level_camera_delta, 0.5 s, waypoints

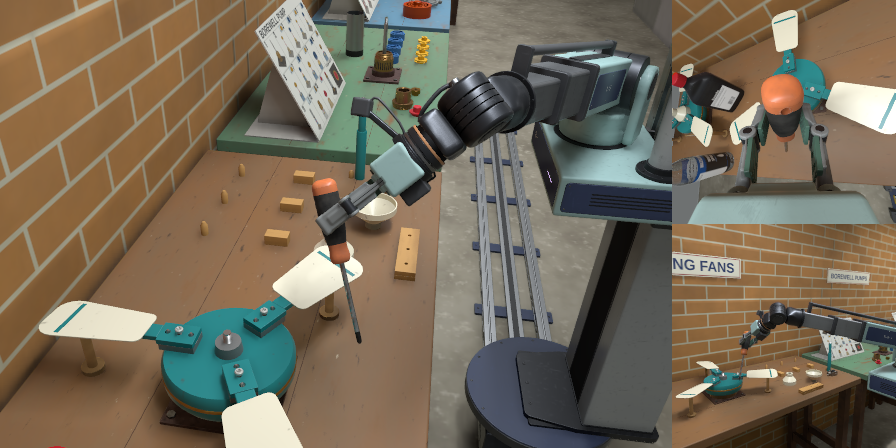R 5 436 690, -76 64 -11, 20 39 90, 36. Base. Camera 1601, 1 54 84, 100 -2 0

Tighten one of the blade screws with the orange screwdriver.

R439473517530461527490 B500500500
